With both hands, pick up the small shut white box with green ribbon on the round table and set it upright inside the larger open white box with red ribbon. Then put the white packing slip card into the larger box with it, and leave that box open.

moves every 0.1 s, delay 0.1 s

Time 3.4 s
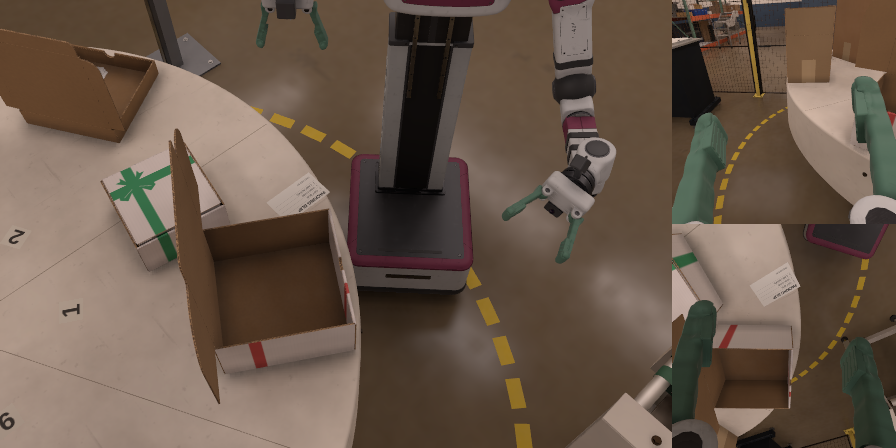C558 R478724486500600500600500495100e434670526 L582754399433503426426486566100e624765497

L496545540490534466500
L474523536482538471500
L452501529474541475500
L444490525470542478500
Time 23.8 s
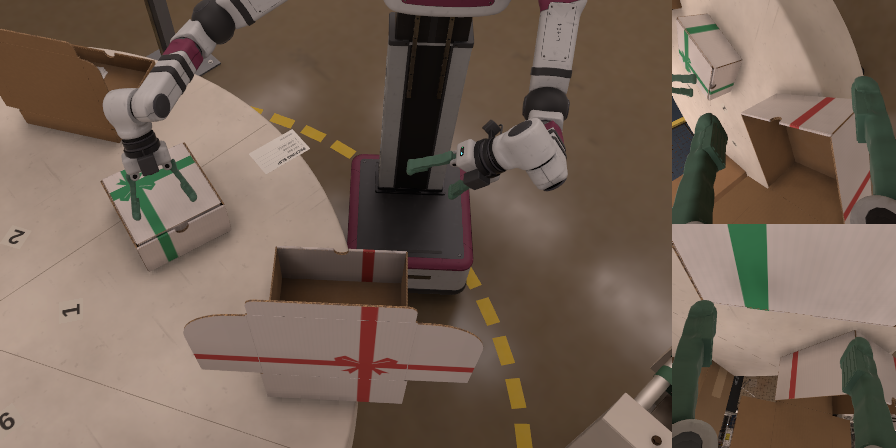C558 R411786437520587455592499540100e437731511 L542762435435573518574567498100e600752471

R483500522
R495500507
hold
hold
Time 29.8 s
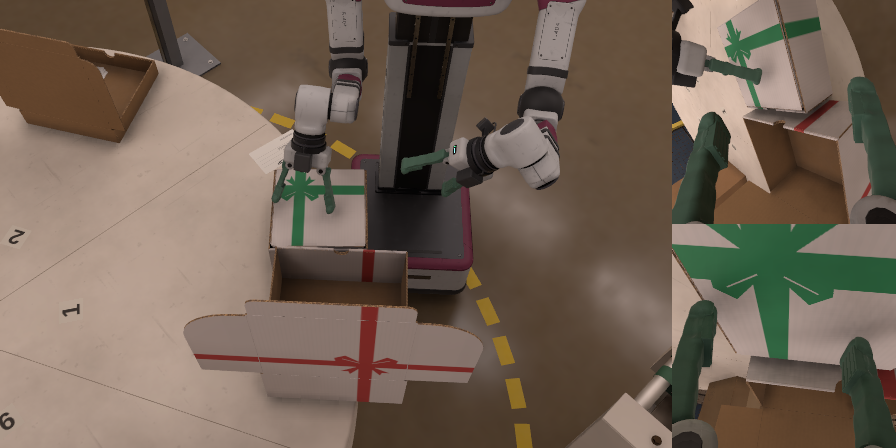C558 R479791440490588453597499477097e501771518 L539762436436574520576565498091e597751471

R458499499504489494460 L488498505502501499470
R459505501505490494461 L488498504501501498500
R462510504505491494500 L489498504501501498484
R470516504503493495500 L489498505502501499500
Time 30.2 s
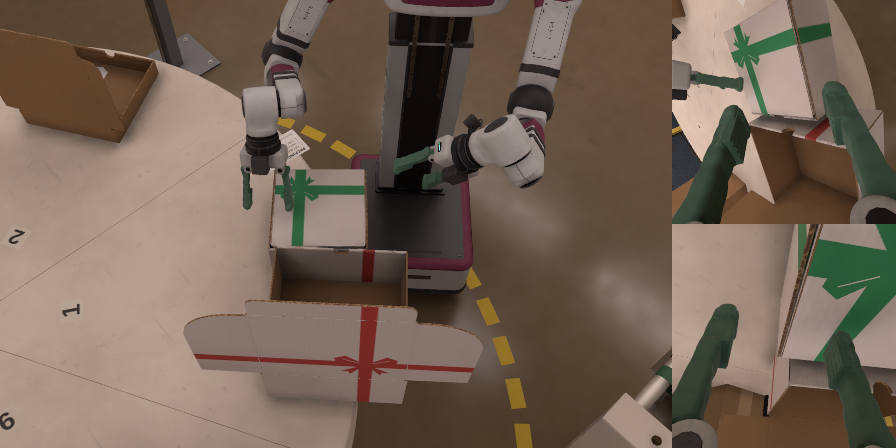C558 R461791439504591458599492491066e465762520 L533761438438575523577564498056e592750471

R478521504502495496500 L489498505502501499495
R488524503 L489498504502501499500
R494525502500499499500 L490498504501501498500
R498516501 L494499503
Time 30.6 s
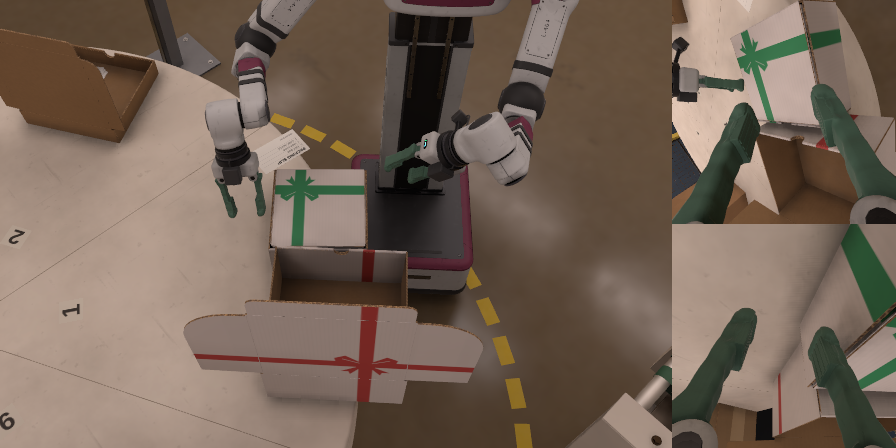C558 R451799441512592462599486499044e456756522 L528760440440576526578562499044e587748470

hold
hold
hold
hold
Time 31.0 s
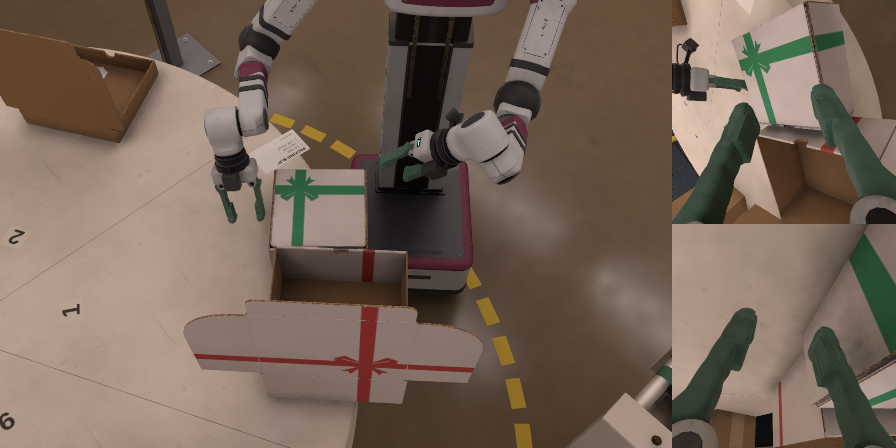C558 R451804441513592462599486499044e457757522 L526760441441576526579561499044e585747470

L500501500
L500503500
Re497504500 L500505500e500506500
Re495506500 L500508500e500509499
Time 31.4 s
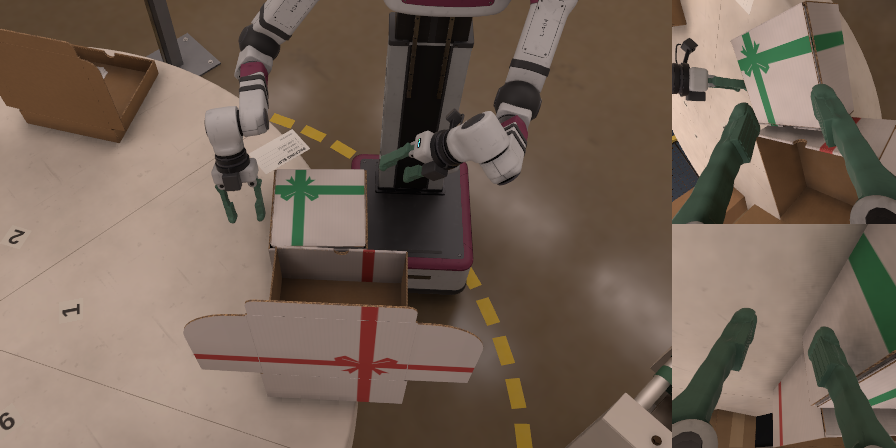C558 R451804441513592462599486499044e457757522 L526761441441576526579561499044e586748471

Re494507500 L500510500e500511499
Re493507500 L500511500e501512500
R500499500e492507500 L500513500e501514500
Re491508500 L500515500e501515500
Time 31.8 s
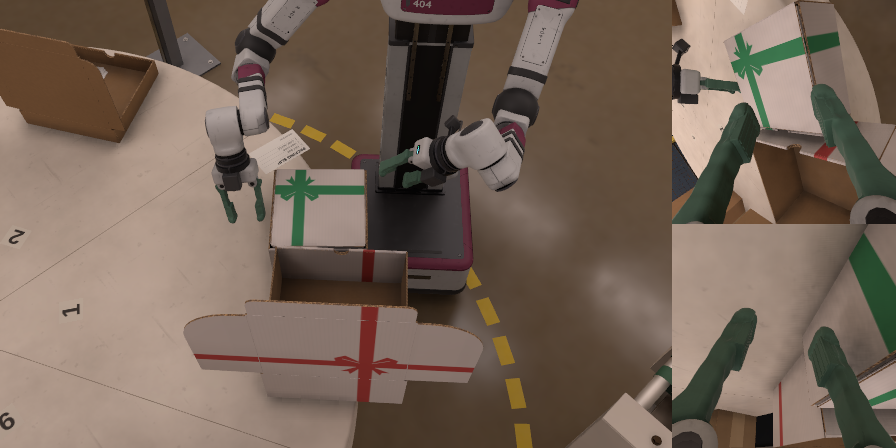C558 R451804441512592462599486499044e454760522 L526766441441576526579561499044e586752470

Re490508500 L501517500e501517500
Re489508500 L501518500e501519500
Re488508499 L500520500e500520500
Re487507499 L500521500e500520500
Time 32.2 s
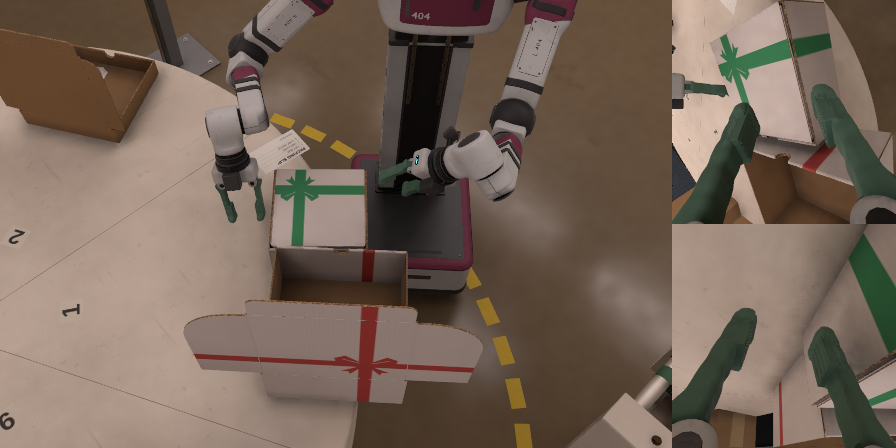C558 R451804441512592462599486499044e450764523 L526773441441576526579561499044e586760470

Re487506499 L500521500e500520500
Re487505499 L500521500e500521500
Re487504499 L500522500e500521501
Re487503499 L500522501e500521501
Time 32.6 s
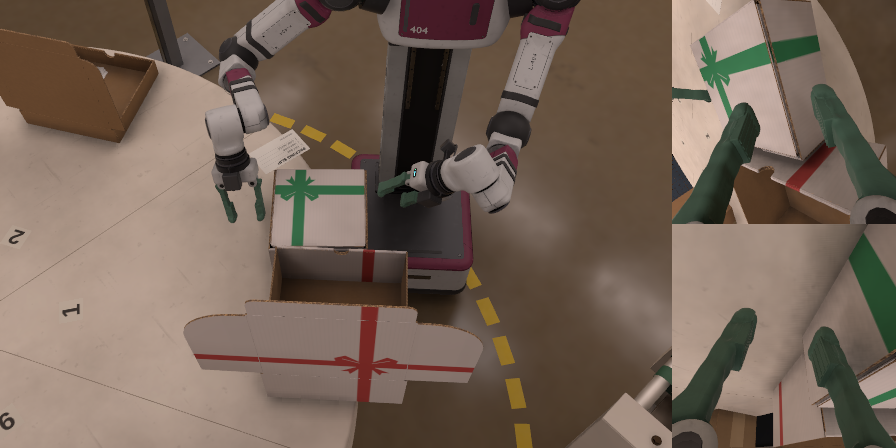C558 R451803441512592462599486499044e445767522 L526783440441576526579561499044e586769471

Re487502499 L500521501e500521501
Re488502499 L500520500e500521500
Re488500499 L500520500e501520500
Re489499499 L500519500e501520500
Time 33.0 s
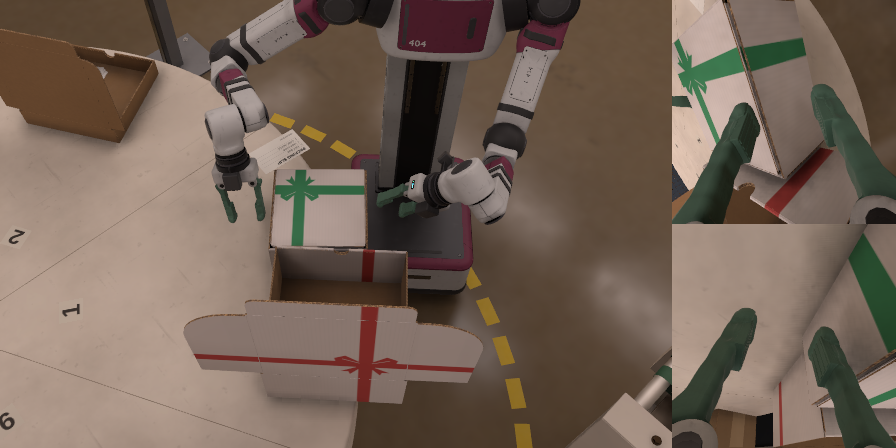C558 R451803441512592462599486499044e439768522 L526793441441576526579561499044e586778471

Re489499499 L500518500e500519499
Re490498499 L500516500e500519499
R500500500e491497499 L501515500e500518498
Re493497499 L501513500e500514499
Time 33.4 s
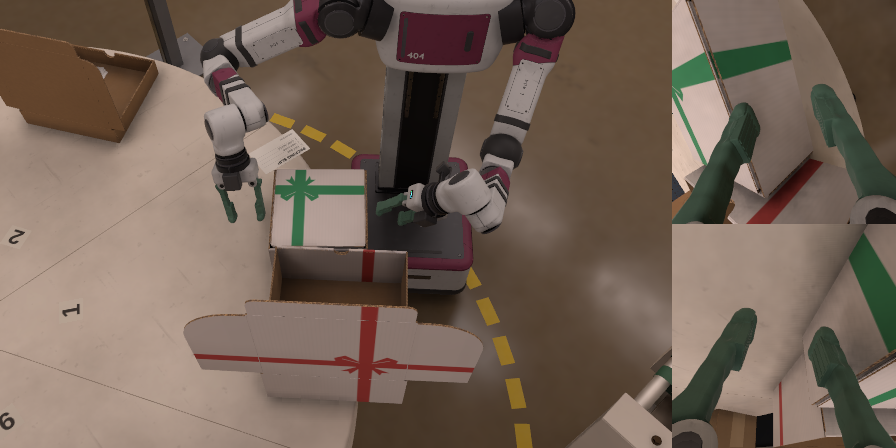C558 R451803441512592462599486499044e434767522 L526800441441576526579561499044e586787471

Re495498500 L500511500e500511500
Re496498500 L500509500e500509500
R500501500e497500500 L500508500e500508500
Re498500499 L500505500e500505500
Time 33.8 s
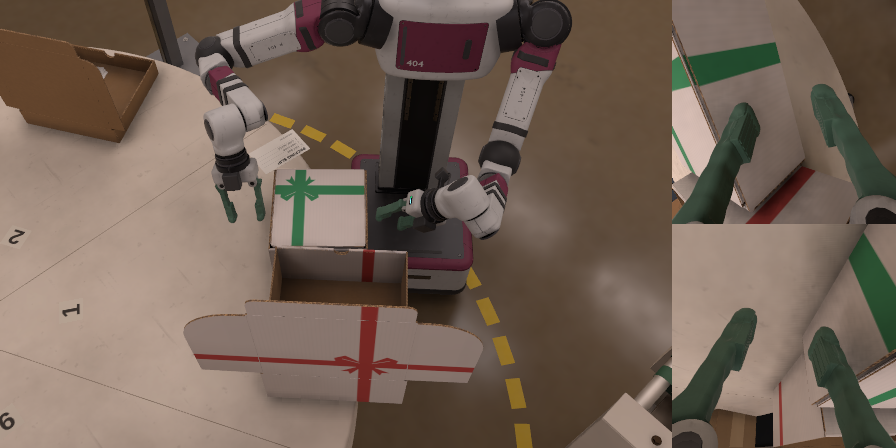C558 R451803441512592462599486499044e432766522 L526805441441576526579561499044e586792470

hold
hold
R501500500 L499501501
R506500500 L494501501
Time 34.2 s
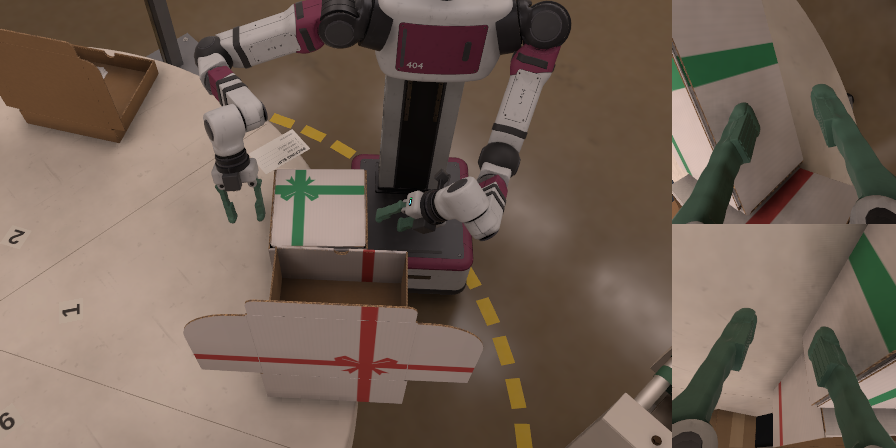C558 R451804441513592462599486499044e431766521 L526806441441576526579561499044e586793470

R511500499500499500500 L488501501501499500500
R511500499 L488500501
R508501500 L492500500
R507500500 L494500500
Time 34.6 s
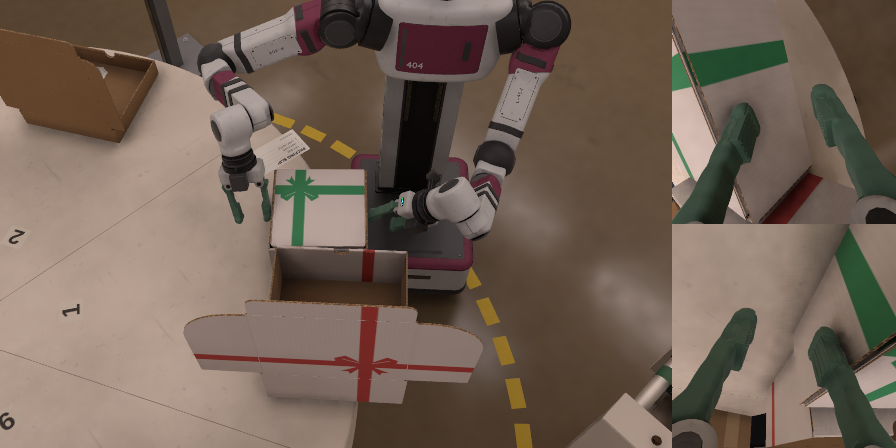C558 R454804441513592462599486500044e432769520 L522806441441576526579561500044e583793471

R507500500 L494500500
hold
L495501501
R505500499
hold
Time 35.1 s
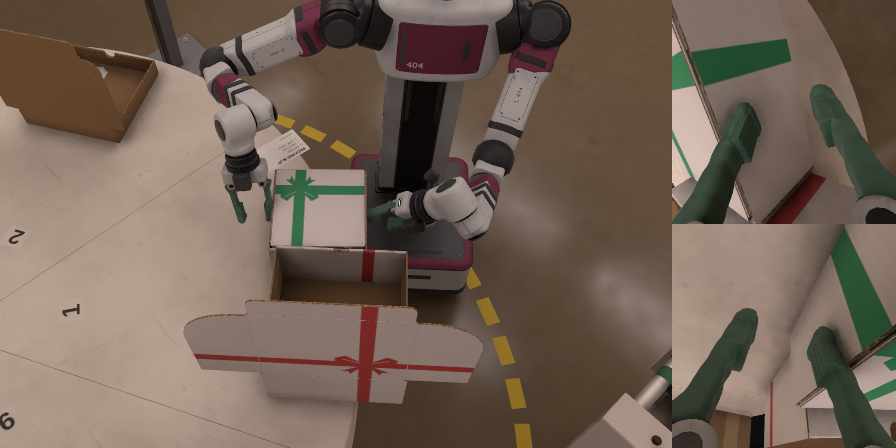C558 R455803441512592463599487499043e433771519 L521806441441576526579561500043e582792470

L496500501
R505497499 L496497501
R505492500e501494499 L496492501e497491501
R505485500e502488499 L496485501e497484501
R505480500e501482499 L496480502e497479501
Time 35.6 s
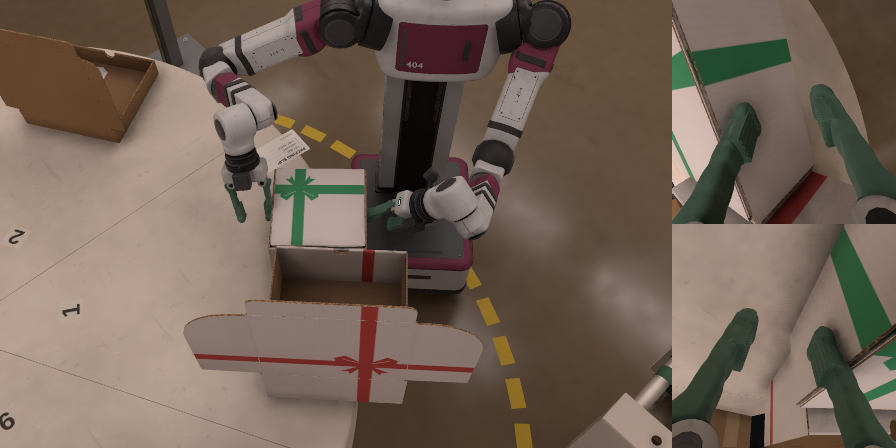C558 R455802441512592463599487499042e433770519 L521804441441576526579561501042e582791470

R505475500e499477499 L496475502e497478500
R505474500e499475499 L496474501e497477499
R505477500e500479499 L496477501e498478500
R505478500e500480499 L496477501e497478500
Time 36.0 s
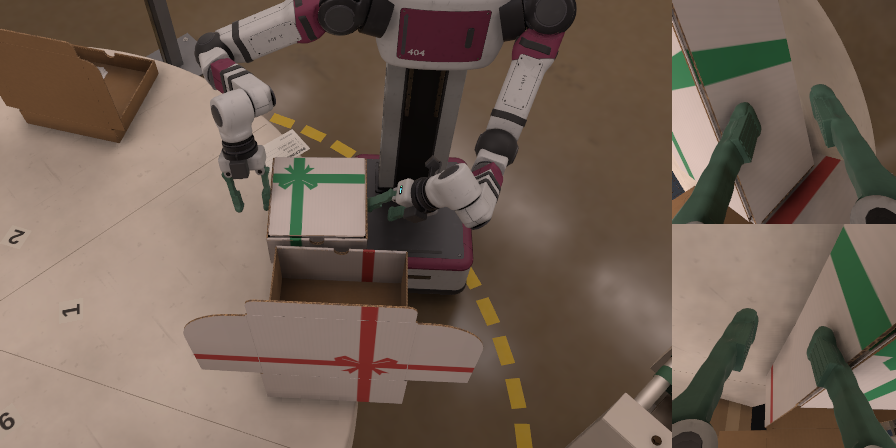C558 R455791441512592463599487499042e433759519 L521794441441576526579561500042e582781470

R505480500e501483499 L496479501e497479501
R505480500e502483499 L496480501e498479501
R505479500e501481499 L496478501e497479501
R505480500e501482499 L496479502e497480501
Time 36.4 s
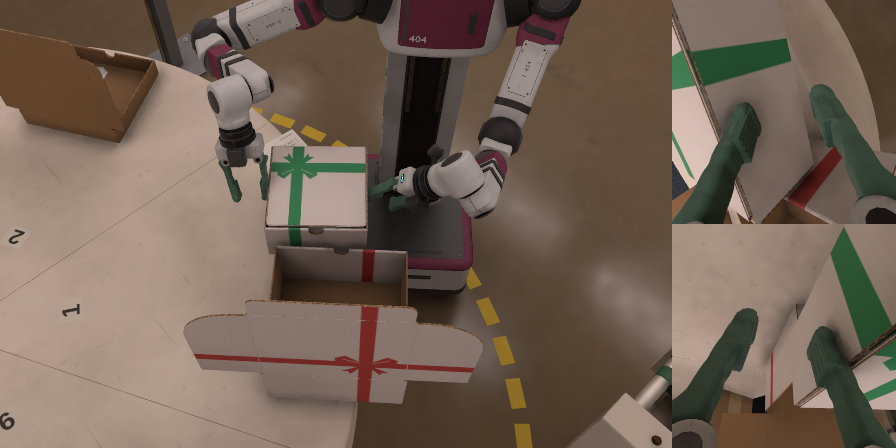C558 R455782441512592463599487499042e433750519 L521785441441576526579561500042e582772470

R505481500e501483499 L496481502e497480501
R505480500e501482499 L496480501e497480501
R505480500e501483499 L496480501e497480501
R505480500e501482499 L496479501e497480501
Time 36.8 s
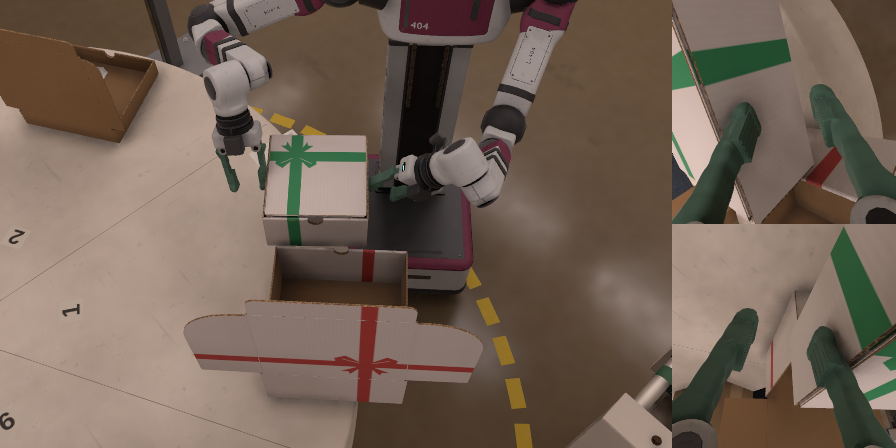C558 R455773441512592463599487499042e433741519 L521776441441576526579561500042e582763470

R505480500e501483499 L496479502e497480501
R505480500e501483499 L496480502e497480501
R505483500e503487499 L496484501e498481502
R505489500e504493499 L496489501e498485503
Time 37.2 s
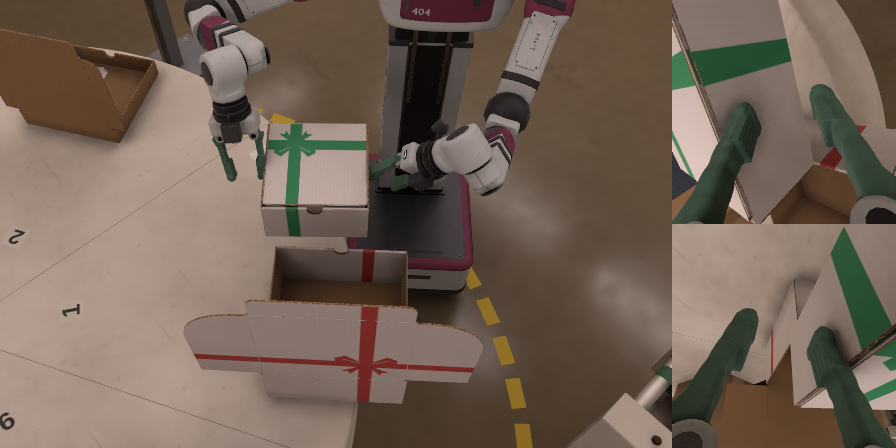C558 R455764441512592463599487499042e433732519 L521767441441576526579561500042e582754470

L496495501
hold
L496499501
hold
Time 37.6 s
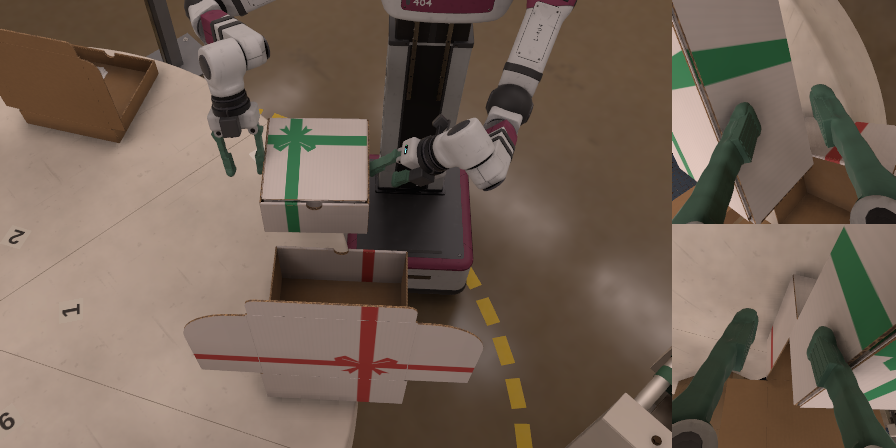C558 R455762441512592463599487499042e433730519 L521765441441576526579561500042e582750471

hold
R508498493 L499498495497500500500
R511499487 L502498489496499499500
R512500484500500499500 L503499484495498499500
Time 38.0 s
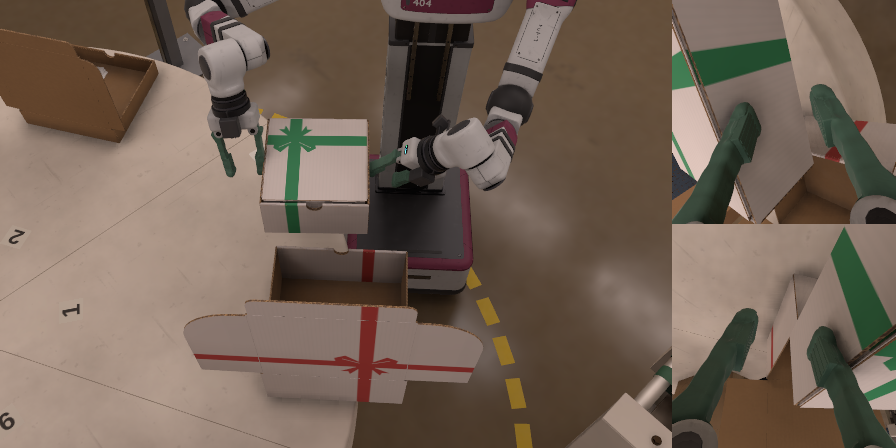C558 R456762440512592463599487499042e434731517 L521764440441577525580561500042e583750470

R512500482 L503499482495498499500
R512499481 L504499482494498498500
R513499480499500499500 L504499480493498498500
R513499477 L504498478492497497500
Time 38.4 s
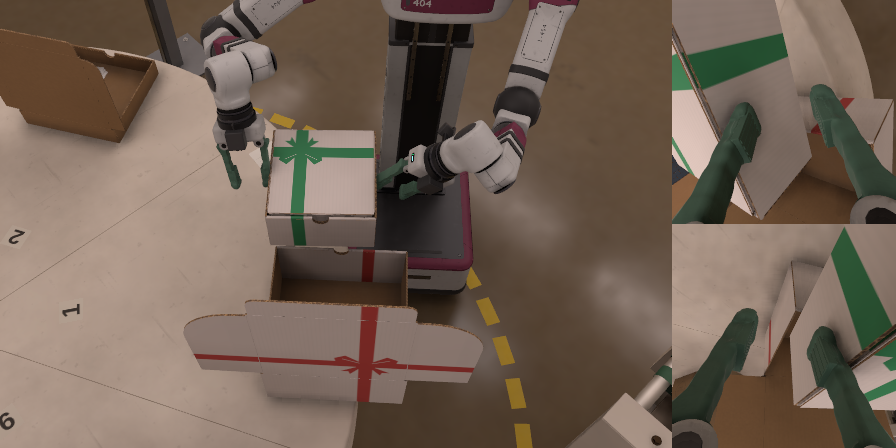C558 R459762433511592463599487499043e442741507 L524764432443580517581558499042e585748467

R513499474500500499500 L505498475492497497500
R513500472 L505498472491497497500
R513500471 L504499470491496497500
R512499469499501499500 L503498469490496497500
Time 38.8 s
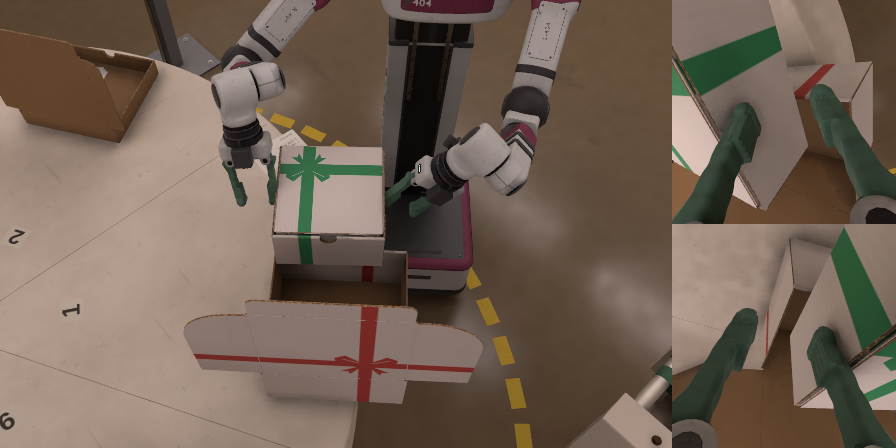C558 R463762422511592463599487498043e453747493 L528764421447585505584553496042e588744463

R511499468 L502497469489496496500
R510499468 L501497469489496496500
R509499469 L500497468489496497500
R508499469499500499500 L499497469490496497500
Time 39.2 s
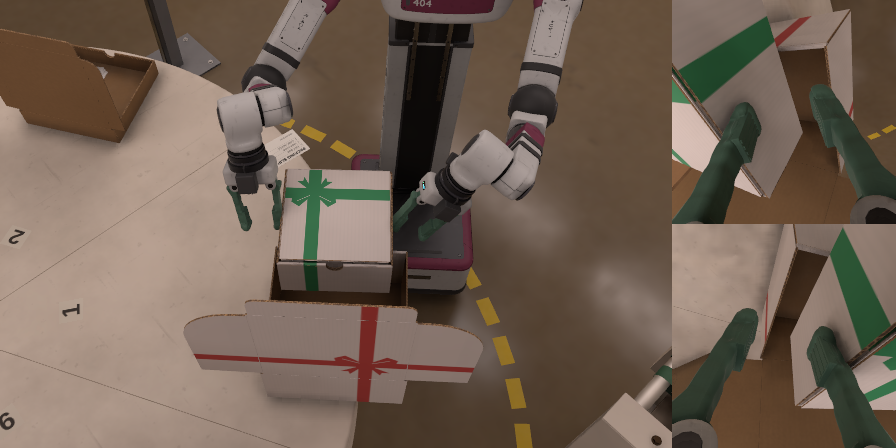C558 R465762409511592463599487497043e464746480 L531763407453587490588547495042e589738458

R507499470 L498497471490496497500
R506499473499500499500 L497497473490496497500
R504499475 L496496474491496497500
R503499476499500499500 L495496477492496497500
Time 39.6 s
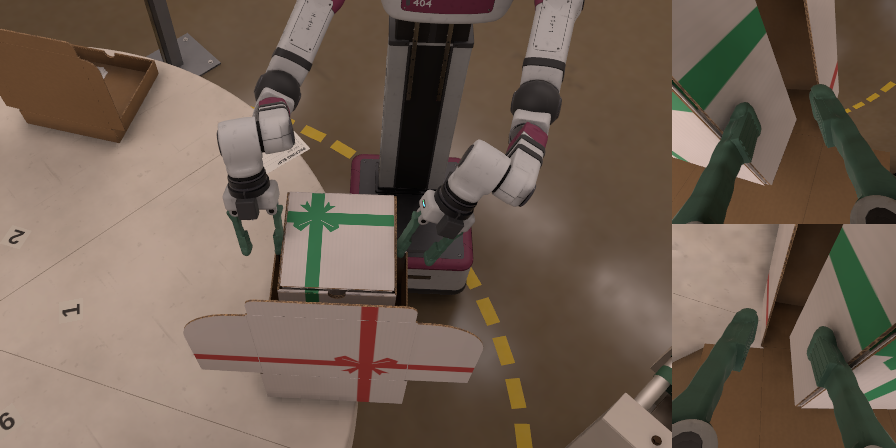C558 R466762396511592463599487496043e471740471 L532763394459588475591541494042e588731455

R503500478 L494497480492497498500
R503500481 L494497482493498499500
R503499483 L494497484494498499500
R503499484500500499500 L494497485494497499500
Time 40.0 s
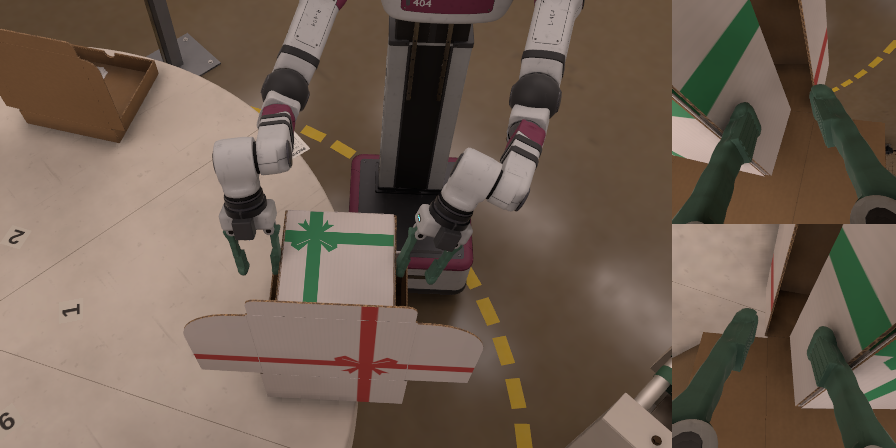C558 R465762387511592462599487495043e475732464 L532762384464586465593536494042e586724453

R503499486 L493497488495498499500
R504499491499500500500 L494497493
hold
L496498501499500501500
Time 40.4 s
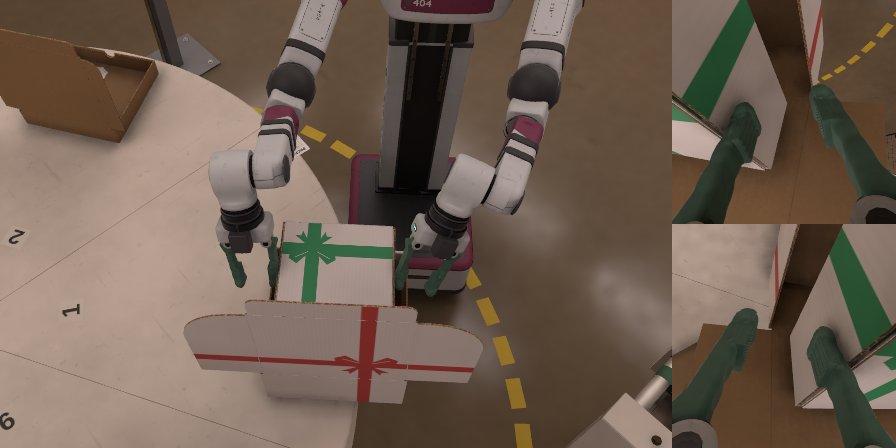C558 R465762382510592463599487494043e479725459 L531762379467585459594534495042e583718451

hold
hold
hold
R504503499 L495502501
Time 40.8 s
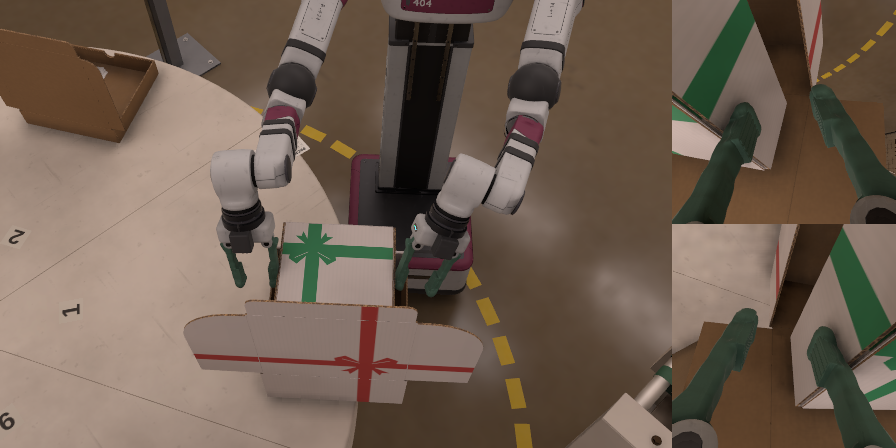C558 R465762382509592462599487494043e479725459 L532762379468585458594534495042e584718452

R505509500e501509500 L495507501e498508501
R505515500e501517500 L496513502e498517501
R505521499e501521500 L496519501e498520501
R505525499e501522500 L495524501e497520501
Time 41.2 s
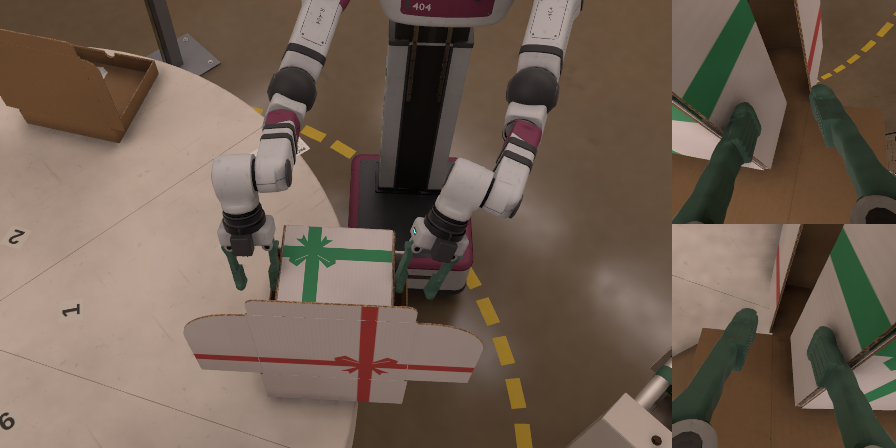C558 R465765382509592462599488494043e479729460 L531765379468585458594534495042e584722452

R505525499e501522500 L495524501e497520501
R505522499e501521500 L496521501e498521501
R505520499e501521500 L496519502e498521501
R505520500e501521500 L496519502e498520501
